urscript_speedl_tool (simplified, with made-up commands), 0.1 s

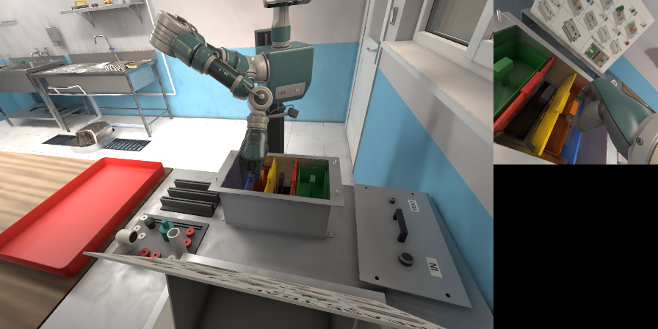R 4 439 557, 1 100 2, -27 2 -96, 16, tips 15 26 124, 15 67 125, 6 45 62, -10 43 56, -22 42 51. Base. Camera 587, -5 58 81, 100 9 0

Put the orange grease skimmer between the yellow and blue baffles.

speedl(in_tool([0.002, 0.000, 0.003, 0.00, 0.00, 0.00]), a=5)
rq_move(213)
set_thumb([-0.001, -0.029, 0.006])
set_index([0.001, 0.035, 0.004])
set_middle([0.000, 0.000, 0.000])
set_ring([0.000, 0.000, 0.000])
set_little([0.000, 0.000, 0.000])
set_base([0.000, 0.000, 0.00])
